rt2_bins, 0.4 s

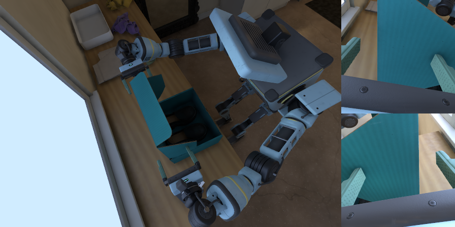R 664 -177 1121, 1 96 -28, 100 -1 1, 110. L 674 184 1122, -2 -96 -28, -100 3 -2, 110. Base. Camera 679 298 1755, -11 -40 -91, -89 44 -9

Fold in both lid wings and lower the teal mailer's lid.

0 128 128 128 128 128 128 0 128 127 128 127 129 126 1 128 128 128
